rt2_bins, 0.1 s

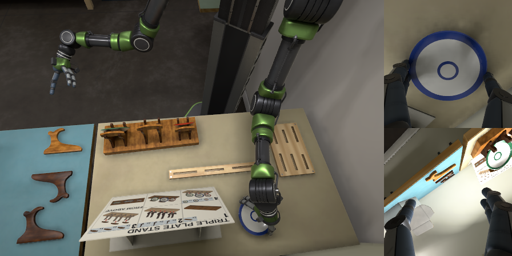R 531 -583 965, 75 60 -27, -43 76 48, 126, tips 0 -73 146, 12 72 147, -12 71 146. L 544 441 866, 0 0 -100, 38 92 0, 126, tips 0 77 144, 12 -76 146, -12 -76 145. Base. Camera 753 223 1759, -41 -21 -89, -52 86 4

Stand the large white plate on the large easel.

0 128 128 128 128 128 128 0 128 128 128 128 128 128 128 128 128 128 128 131 128 128 128 92 128 128 128 128 128 128 128 128 128 128 128 128
